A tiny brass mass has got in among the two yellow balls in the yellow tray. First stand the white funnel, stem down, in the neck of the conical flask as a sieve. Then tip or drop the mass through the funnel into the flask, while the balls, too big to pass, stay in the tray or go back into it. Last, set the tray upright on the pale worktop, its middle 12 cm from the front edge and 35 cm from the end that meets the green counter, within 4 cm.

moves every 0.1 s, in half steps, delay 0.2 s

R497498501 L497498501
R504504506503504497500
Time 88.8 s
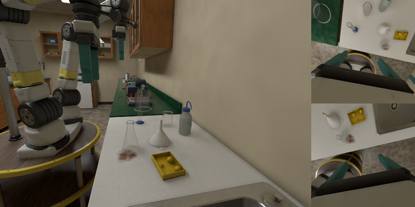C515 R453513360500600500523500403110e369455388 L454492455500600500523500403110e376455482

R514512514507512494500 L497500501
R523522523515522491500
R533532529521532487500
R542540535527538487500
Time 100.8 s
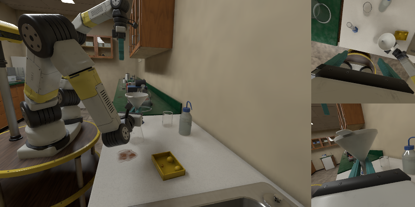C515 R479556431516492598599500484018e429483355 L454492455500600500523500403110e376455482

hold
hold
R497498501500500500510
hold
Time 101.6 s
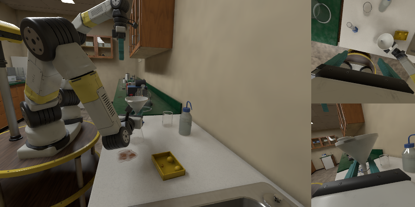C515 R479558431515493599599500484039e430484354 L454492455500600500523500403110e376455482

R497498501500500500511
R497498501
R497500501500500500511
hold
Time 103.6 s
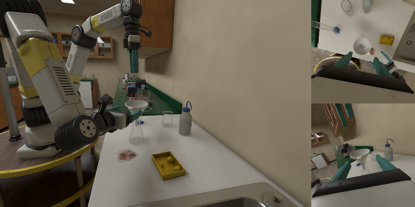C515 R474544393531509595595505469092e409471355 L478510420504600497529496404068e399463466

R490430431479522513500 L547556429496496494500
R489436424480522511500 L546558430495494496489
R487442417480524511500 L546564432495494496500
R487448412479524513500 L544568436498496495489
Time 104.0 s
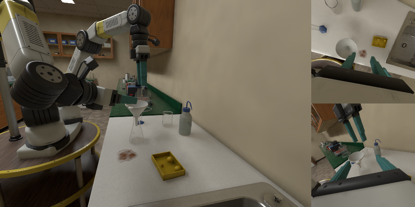C515 R473528378545528585587508451092e392460370 L489522403506600495532493406045e410471455

R486452410478522512500 L541568439498496495500
R485456407478522512500 L540572441496496494492
R484460404479524513500 L536578446495496496500
R483462406480522511500 L534582449495496496500
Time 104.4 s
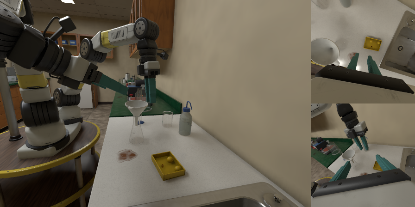C515 R470517357555546570576507435092e385457377 L499538389509599494536491407024e420483443

R483464415480520511500 L532586455496494494500
R485468427483518510500 L528588460
R489476443486514507500 L522592468497496497500
R492484462491510505500 L518594473495494496500
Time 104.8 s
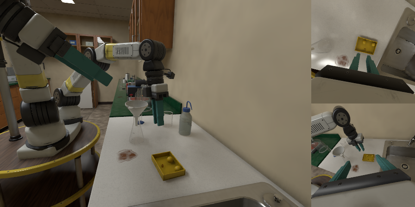C515 R467509337560561552564503423092e383457378 L507557377512599492539488409024e427494435

R494490482 L510588482
R497496497498502499500 L505576489
L502560496499500497500
L500540500
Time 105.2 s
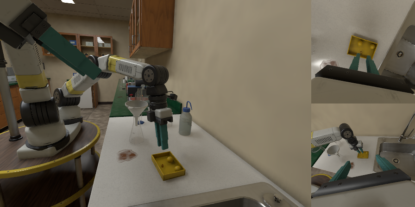C515 R466506329561565545559501419092e384457377 L511578372513599491541486410024e430503431

L497518501
hold
hold
hold
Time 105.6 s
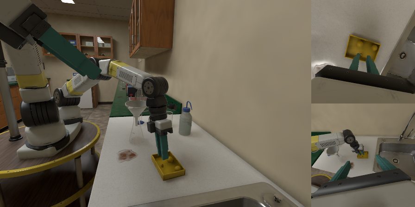C515 R466506329561565544559500419092e383457377 L511586371514598490541485410024e432505430

hold
L495498502
L494496504
hold
hold
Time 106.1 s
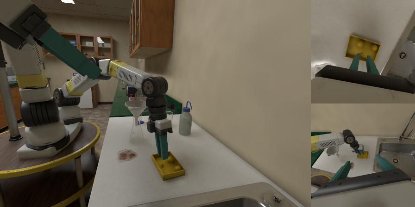C515 R466506329561565544559500419092e383457377 L511586371514598490541485410024e431505430

hold
L497508501
L498518499
L500528500
L500532500
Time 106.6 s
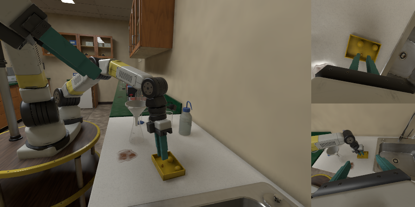C515 R466506329561565544559500419092e383457377 L511587371514598490541485410024e431505430

L497528501
L497524503
L497520503
L497516501
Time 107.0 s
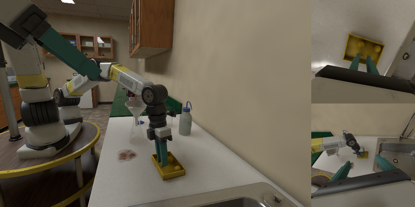C515 R466506329561565544559500419092e383457377 L511594371514598490541485410024e432507430

L497508501
hold
L497502501500500500476
hold
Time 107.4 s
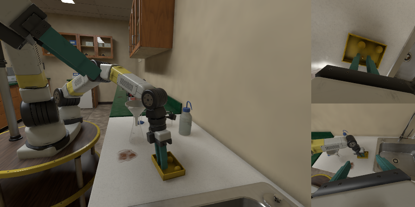C515 R466506329561565544559500419092e383457377 L511596371514598490541485410024e433508429

hold
hold
hold
hold
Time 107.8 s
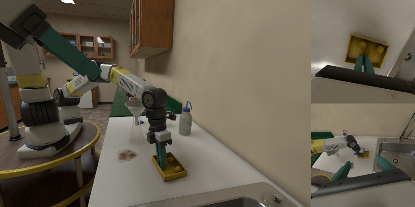C515 R466506329561565544559500419092e383457377 L511597371514599490541485410007e433508429

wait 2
L497482501
L497464501
L497444503
L492432508500502500500
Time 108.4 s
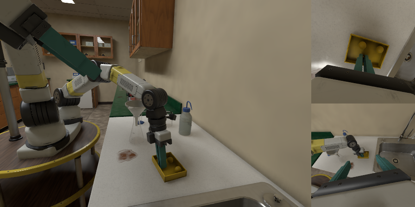C515 R466506329561565544559500419092e383457377 L511596371514599490541485410007e433508429

L487416516502510501500
L483408525504518500500
L480404533504524500500
L476402538506528502500
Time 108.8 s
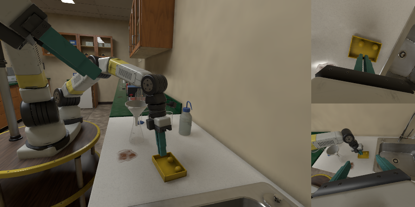C515 R466506329561565544559500419092e383457377 L510581372514599490538486409007e430502432

L474402537506530502500
L474404537506530500500
L472408542506530500500
L466414551506530500500
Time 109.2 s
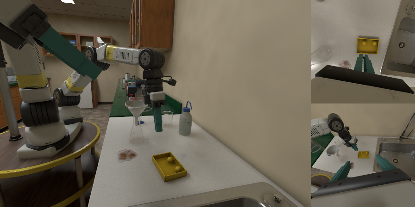C515 R466506329561565544559500419092e383457377 L506559380512599491518489402007e426492438

L458430565506530500500
L451446577506528500500
L446466584504528502500
L443482589506530502500
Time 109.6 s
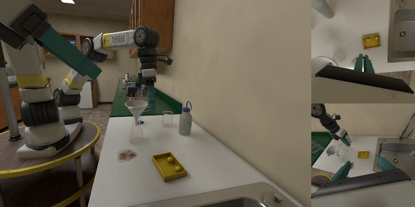C515 R466506329561565545559500419092e383457377 L499541391511599493494494400007e419481447

L443492591506530500500
L443498589506528500500
L449506581506526502500
L457514567504520502500
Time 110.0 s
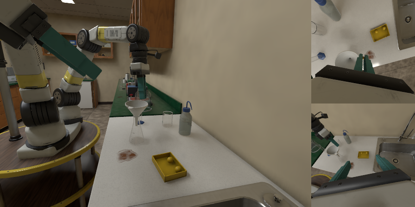C515 R466506329561565545559500419092e384457377 L487536410509599494472497404007e407467463

R497498501 L471522544502510501500
L484524524502504501500
L492516510
hold
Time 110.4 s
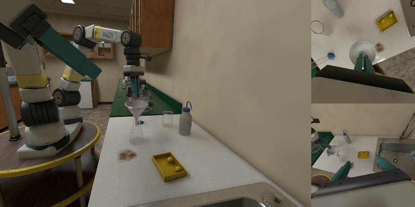C515 R466506329561565544559500419092e384457377 L478540424508600496458500409007e397462473

hold
hold
L502508501
L506520502
L506534502
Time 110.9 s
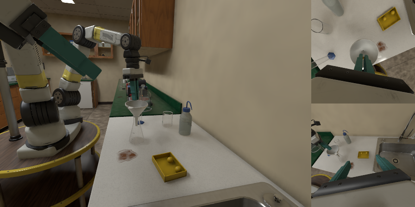C515 R466506329561565544559500419092e384457377 L477542425508600496457500410007e397462473

L501544503
L499544502
L499538502
L497530501
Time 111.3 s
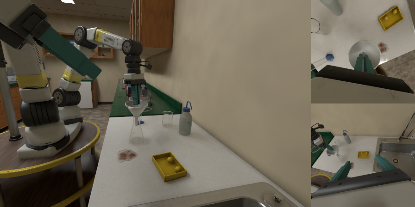C515 R466506329561565544559500419092e384457377 L479549425508600497457500410007e399463473

L497522501498500499510
L497512501500500500509
hold
hold
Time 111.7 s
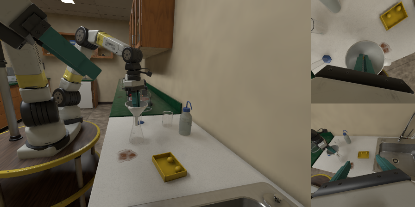C515 R466506329561565544559500419092e384457377 L479557425508600496457500410007e401463472

hold
hold
hold
hold
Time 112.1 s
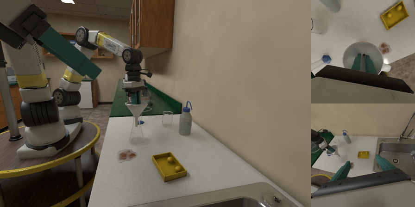C515 R466506329561565544559500419092e384457377 L479557425508600496457500410016e401464472

hold
hold
hold
hold
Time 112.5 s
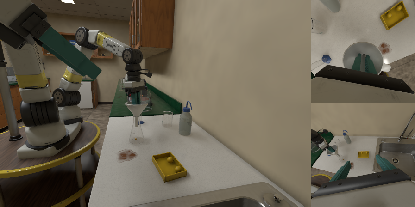C515 R466506329561565544559500419092e384457377 L479557425508600496457500410016e401464472

hold
L497480503
L497460503498498499500
L496444500498494499500
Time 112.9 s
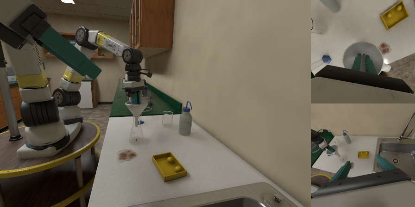C515 R466506329561565544559500419092e384457377 L479557425508600496457500410016e401464472

L497434501499490502500
L500438496498480504500
L502450490496470505500
L507464479496464505500
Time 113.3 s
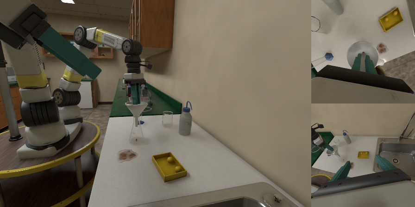C515 R466506329561565544559500419092e384457377 L479545425508600496461499408016e399462473

L513474469496464505500
L517486459496464505500
L518494458494464504500
L518498458494466504500
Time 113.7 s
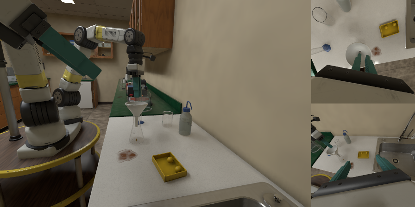C515 R466506329561565544559500419092e384457377 L481537420505600495486495401016e401464469

L518500458496466505503
L518500458496464505500
L518498456495464502500
L518498458495466502500
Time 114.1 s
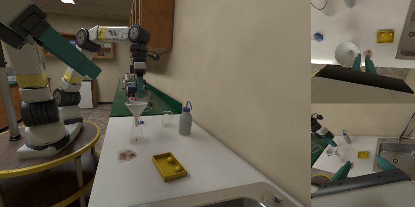C515 R466506329561565544559500419092e383457377 L486536411503600492514492401016e408468462

L518500458494466504500
L518504456494464504500
L517506455496464505500
L517508459496466505500
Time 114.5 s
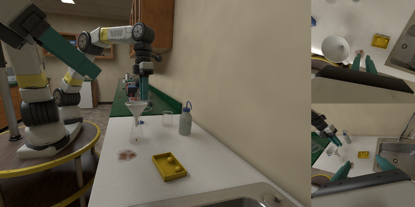C515 R466506329561565544559500419092e383457377 L490536401502599489541489409019e414474454

L517512459494466504503
L516518461494464504500
L517522464494464504500
L515526465495466502500
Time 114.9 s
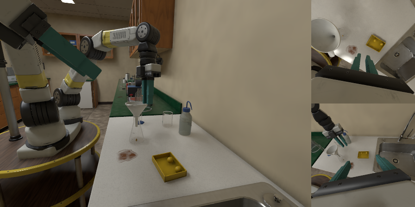C515 R466506329561565544559500419092e383457377 L495539390501599486564489424019e419481446

L514532467495466502504
L512534470496464505500
L511536474496464505500
L507540477494466504500
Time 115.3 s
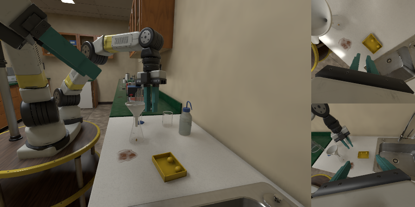C515 R466506329561565544559500419092e383457377 L499545382502599483583489445023e423487440

L506542481494466504500
L507542483494464504500
L506542485494464504500
L505542487497466503500
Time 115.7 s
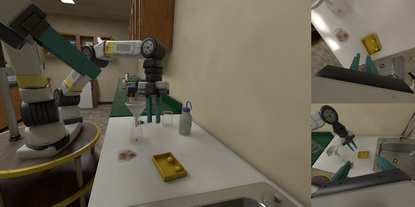C515 R466506329561565544559500419092e383457377 L502554377503598481595491471023e425491437

L504544484497466503500
L506544485494464504500
L506542485494464504500
L505542487496466505500
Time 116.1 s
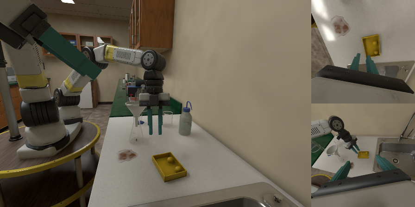C515 R466506329561565544559500419092e383457377 L504564373506598479600494498023e425493434

L505544487496466505500
L505542489495470502500
L501542492495476502500
L500540496497486501500
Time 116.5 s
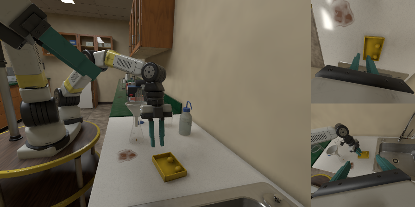C515 R466506329561565544559500419092e383457377 L506575369508597477597498525023e426496431

L498534499
L497518501
hold
hold
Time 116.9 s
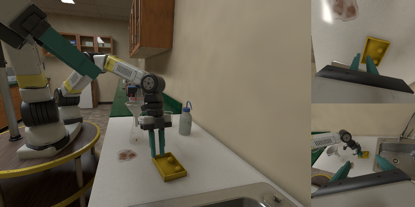C515 R466506329561565544559500419092e383457377 L506584368509597476593500537023e426498429

hold
L497506501
L498516499
L498526499500498500500
L498530499
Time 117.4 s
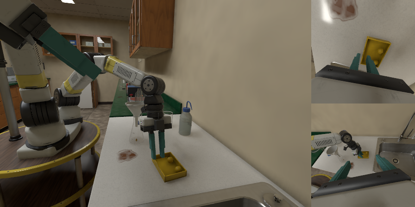C515 R466506329561565544559500419092e383457377 L506585368509597476593500536023e426499429

L497532501
L497530501
L499524502
L497516501
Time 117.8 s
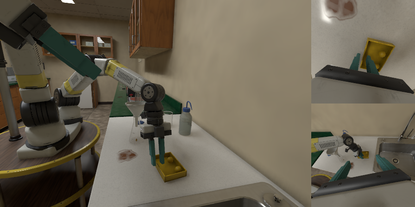C515 R466506329561565544559500419092e383457377 L506592367509597476593500537023e427501428

L497506501
hold
hold
L497498503500500500477
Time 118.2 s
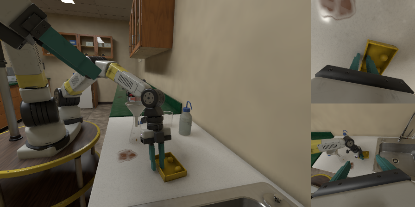C515 R466506329561565544559500419092e383457377 L507596367509597476593500537023e428503427

hold
hold
hold
hold
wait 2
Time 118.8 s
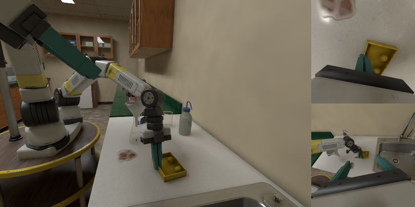C515 R466506329561565544559500419092e383457377 L506596367509597476593500537003e428503428

hold
L497482501
L495466502
L487452505
L478450506
L483466504
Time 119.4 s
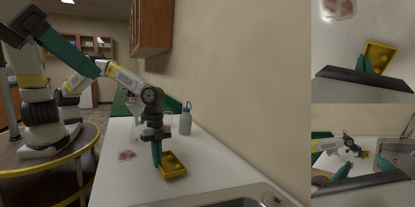C515 R466506329561565544559500419092e383457377 L506593367509597476593500537003e427501428

hold
hold
hold
hold
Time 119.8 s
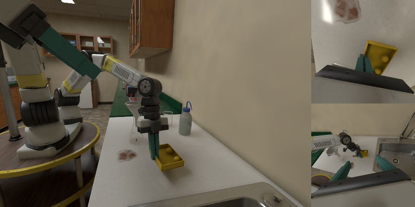C515 R466506329561565544559500419092e383457377 L503586368509597476593500537003e425497429

L482496508501504498500
L465496511501506498500
L452494512500506500500
L444494516500508500500
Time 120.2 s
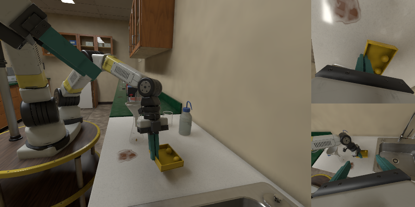C515 R466506329561565544559500419092e383457377 L502586369509597477593500536003e424495430

L428494522500514500500
L410496528500520500500
L404498532500524500500
L404498533500524500500
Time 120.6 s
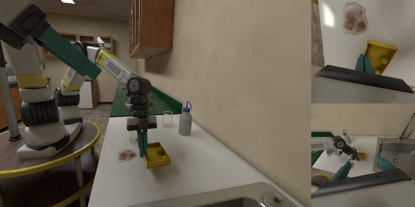C515 R466506329561565544559500419092e383457377 L490586372508597476596500529003e417485434

L407498537502524501500
L407498537502524501500e471462544
L409498542499524502500e471466549
L413496548499524502500e467468547
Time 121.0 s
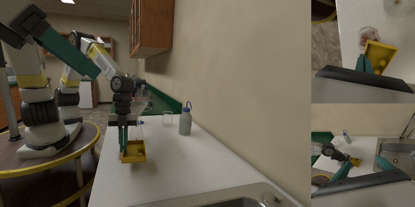C515 R466506329561565545559500419092e383457377 L469586379504597475599499511003e407473442

L418496557502524501500
L423498565502524501500
L432500574499524502500
L443498580499524502500
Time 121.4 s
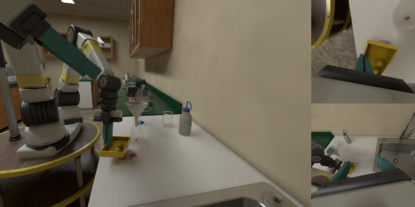C515 R466506329561565545559500419092e384457377 L449586389499597474600499492003e399465454

L453498587502524501500
L462498590502522501500
L475498596500522500500
L487498599500524500500
